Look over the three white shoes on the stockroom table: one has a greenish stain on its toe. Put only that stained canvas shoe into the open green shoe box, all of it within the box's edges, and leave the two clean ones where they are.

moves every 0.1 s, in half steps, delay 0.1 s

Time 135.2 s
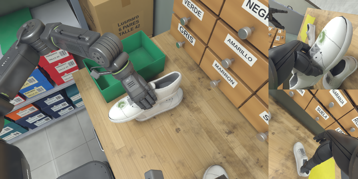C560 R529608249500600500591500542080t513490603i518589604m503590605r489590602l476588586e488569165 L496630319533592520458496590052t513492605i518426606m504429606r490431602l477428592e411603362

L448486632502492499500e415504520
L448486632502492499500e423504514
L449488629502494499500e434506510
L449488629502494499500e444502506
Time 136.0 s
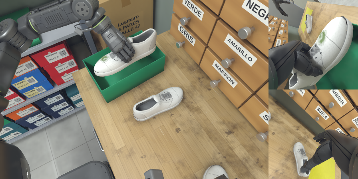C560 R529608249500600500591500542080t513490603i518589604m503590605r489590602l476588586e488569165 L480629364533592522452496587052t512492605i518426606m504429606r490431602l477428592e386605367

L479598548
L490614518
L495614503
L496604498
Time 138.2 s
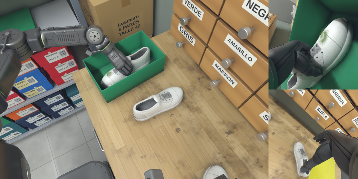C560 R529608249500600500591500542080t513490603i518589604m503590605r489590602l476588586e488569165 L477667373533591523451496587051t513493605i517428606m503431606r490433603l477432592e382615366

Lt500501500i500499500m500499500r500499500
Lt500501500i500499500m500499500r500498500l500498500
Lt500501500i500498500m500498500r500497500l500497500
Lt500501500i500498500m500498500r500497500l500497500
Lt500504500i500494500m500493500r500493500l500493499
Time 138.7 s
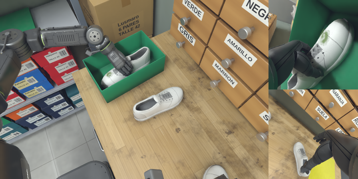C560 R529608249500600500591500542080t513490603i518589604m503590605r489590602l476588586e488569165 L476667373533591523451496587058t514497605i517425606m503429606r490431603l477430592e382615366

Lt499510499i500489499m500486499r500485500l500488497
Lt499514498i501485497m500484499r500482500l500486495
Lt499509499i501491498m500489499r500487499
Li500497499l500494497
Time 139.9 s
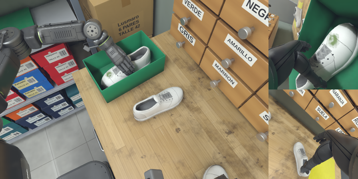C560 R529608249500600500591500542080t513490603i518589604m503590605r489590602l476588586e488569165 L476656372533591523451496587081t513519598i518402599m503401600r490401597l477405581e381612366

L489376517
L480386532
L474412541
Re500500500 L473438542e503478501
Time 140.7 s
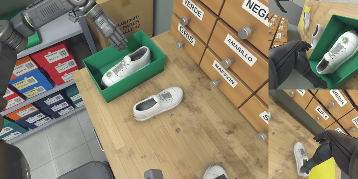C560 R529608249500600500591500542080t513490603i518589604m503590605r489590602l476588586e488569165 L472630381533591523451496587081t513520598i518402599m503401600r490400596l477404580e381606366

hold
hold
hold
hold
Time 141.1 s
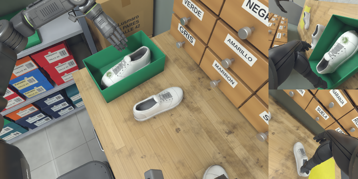C560 R529608249500600500591500542080t513490603i518589604m503590605r489590602l476588586e488569165 L472630381533591523451496587081t513520598i518402599m503401600r490400596l477404580e381606366

hold
hold
hold
hold
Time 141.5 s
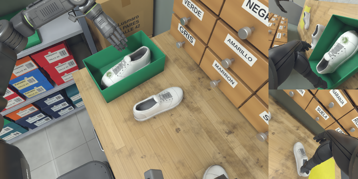C560 R529608249500600500591500542080t513490603i518589604m503590605r489590602l476588586e488569165 L472630381533591523451496587081t513520598i518402599m503401600r490400596l477404580e381606366

done
